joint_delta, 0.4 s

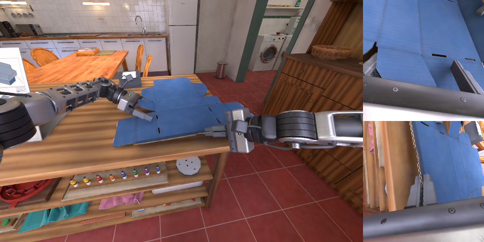R joints 109 62 -121 130 -130 19 -24, 435 -91 49, 52 68 -52, 60 15 79, 3. L joints 86 29 -99 43 -23 77 -84, 587 128 24, -5 -86 -50, -99 -3 15, 109. Torso joints 266. Base. Head 0 38. Camera 125 0 332, 79 0 -61, 0 -100 0

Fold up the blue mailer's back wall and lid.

R523467461475568483464497 L508551504616442402411501 B500500500
